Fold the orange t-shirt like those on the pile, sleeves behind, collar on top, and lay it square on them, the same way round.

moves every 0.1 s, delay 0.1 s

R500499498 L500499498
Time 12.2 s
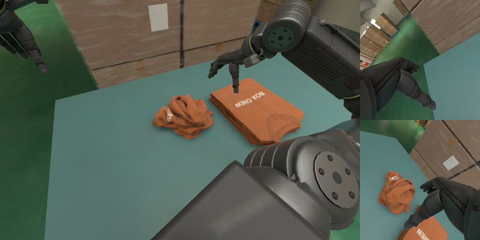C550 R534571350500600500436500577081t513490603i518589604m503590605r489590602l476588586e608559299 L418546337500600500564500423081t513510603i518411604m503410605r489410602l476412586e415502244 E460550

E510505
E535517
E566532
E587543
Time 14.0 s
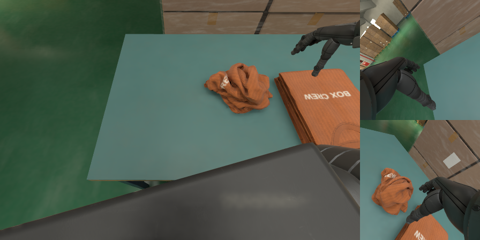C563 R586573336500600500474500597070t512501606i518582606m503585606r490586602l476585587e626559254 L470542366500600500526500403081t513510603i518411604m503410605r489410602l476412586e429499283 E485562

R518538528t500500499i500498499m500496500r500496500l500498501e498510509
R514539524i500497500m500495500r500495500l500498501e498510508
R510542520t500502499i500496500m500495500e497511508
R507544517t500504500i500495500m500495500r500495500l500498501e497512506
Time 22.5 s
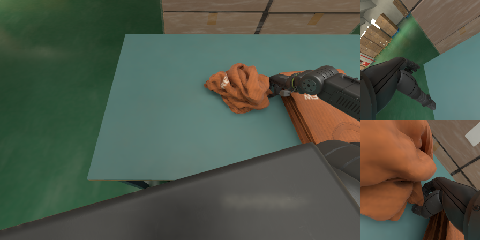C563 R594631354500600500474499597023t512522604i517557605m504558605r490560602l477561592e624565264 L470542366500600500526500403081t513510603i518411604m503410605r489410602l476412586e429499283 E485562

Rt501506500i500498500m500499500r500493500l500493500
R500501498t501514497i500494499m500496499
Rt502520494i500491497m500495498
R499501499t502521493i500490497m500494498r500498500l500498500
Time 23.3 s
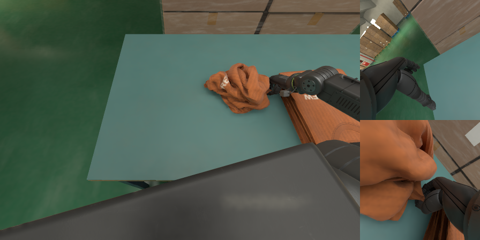C563 R594631354500600500474500597000t514538600i518550604m504551604r490551602l476553592e624565264 L470542365500600500526500403081t513510603i518411604m503410605r489410602l476412586e429499283 E485562

Rt500501500i499496499m500499500r500497500l501497500
R500501499i500496499m500499500
Rt500502500r500498500l500498500
Rt501506498i500494499m500498500
Rt502517491i499488496m500495498
Rt503525485i499484493m500492497l500499500
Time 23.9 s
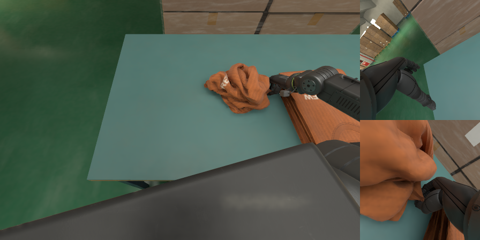C563 R594631354500600501474499597001t514537602i518549604m503550604r490547603l477549592e624565264 L470542366500600500526500403081t513510603i518411604m503410605r489410602l476412586e429499283 E485562

Rt504525485i499483493r500499500
Rt504525485m501492497
Rr500499500l500499500
Rt504525484i498481492m501491496r500498500l500498500
Rt504526484
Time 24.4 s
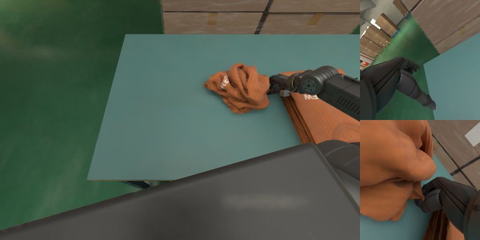C563 R594631354500600501474499597000t514538601i518550605m504549604r490546603l476548592e624565264 L470542366500600500526500403081t513510603i518411604m503410605r489410602l476412586e429499283 E485562

R499501498
Rm500490496l500499500
Rr500499500
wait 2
R500494499m500490496l501499500
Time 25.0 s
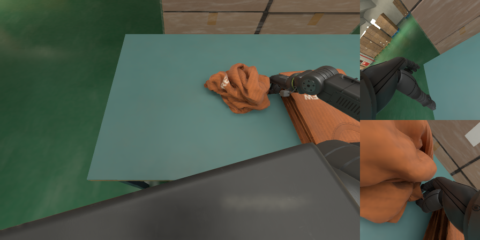C563 R594631354500600501474499597000t512541600i523546604m504549604r490544603l476546592e624565264 L470542366500600500526500403081t513510603i518411604m503410605r489410602l476412586e429499283 E485562

R500488498
R499477499t505523485r500499500
R497470498499499500500t505523485m501490495
R496466498
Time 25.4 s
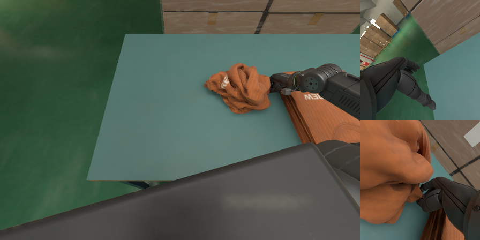C563 R594628353500600500475500597000t512542600i523546604m502548605r490543603l477545592e624565262 L470542365500600500526500403081t513510603i518411604m503410605r489410602l476412586e429499282 E485562

R495466498
R495466499502500500500i493484493
R494466499503500501500l500499500
R493466498505500501500m502489495
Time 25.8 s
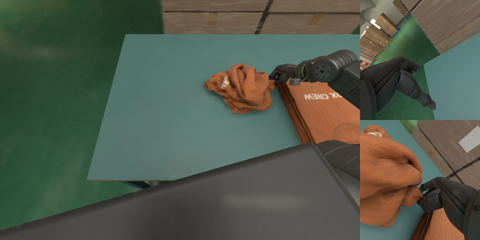C563 R592616353500600500474500597000t512543600i523546604m502548605r490543603l477545592e624566261 L470542365500600500526500403081t513510603i518411604m503410605r489410602l476412586e429499283 E485562

R491467498505500501500i494483491r500499500
R489467499505500501500t506523485i495482491e500499500
R487467500505500502500e501497501
R486467500505500502500
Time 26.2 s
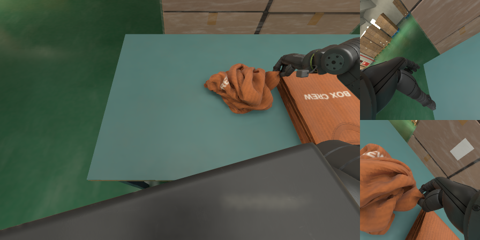C563 R590605353499600506474494596000t511543600i521546605m503548605r490542603l477544592e624567259 L470542365500600500526500403081t513510603i518411604m503410605r489410602l476412586e429499283 E485562

R484468499505500502500i498481491
R483469499505500501500
R482470499505499501500
R484474500504499501500m502487494
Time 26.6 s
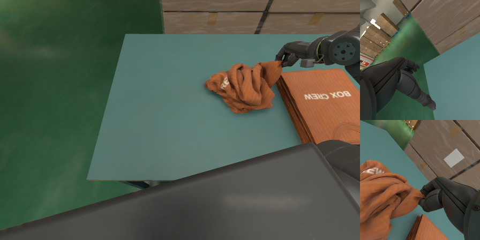C563 R585594354497599512475488596000t509543600i518547605m502550606r490542603l477544592e624566260 L470542365500600500526500403081t513510603i518411604m503410605r489410602l476412586e429499283 E485562

R487480500503500501500
R492488499502500501500
hold
hold
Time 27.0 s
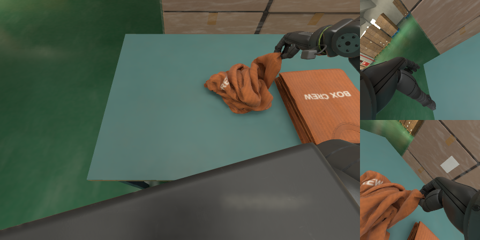C563 R580586354496599516474484595000t509543600i518547605m504550606r490542603l477544592e624565262 L470542365500600500526500403081t513510603i518411604m503410605r489410602l476412586e429499283 E485562

hold
hold
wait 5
R495492500503500501500 L495500495502501500500
R491485500506499502500 L491501490503503500500
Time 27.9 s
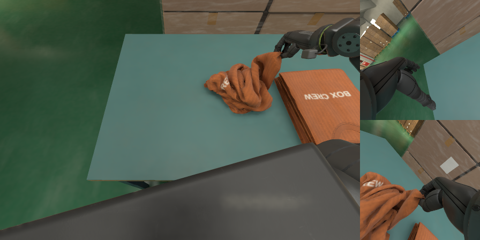C563 R580586354495599516474483595000t509543600i518547605m504550606r490542603l477544592e624565262 L470542365500600500526500403081t513510603i518411604m503410605r489410602l476412586e429499283 E485562

R484474501509497503500 L484502484506505500500
R480467501512496504500 L480503479507507501500
R476462502514496505500 L477504477508508501500
R476462502514496505500e501494505 L477504476508509501500
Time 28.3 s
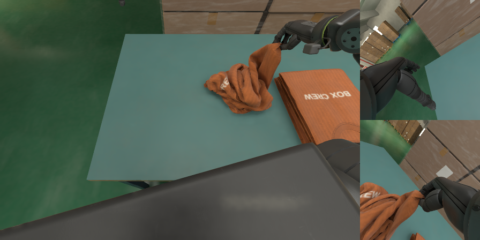C563 R575577355491596527472472592000t509543600i518547605m504550607r490542603l477544592e624566262 L465543361499600507520507402081t513510603i518411604m503410605r489410602l476412586e421497278 E485562

R476461502514496506500 L479505477508509500500
R477462502514496506500 L479504477508509500500e469500474
R477461502515496506500 L480505477508508501500
R477461502515496505500 L480504477508508501500
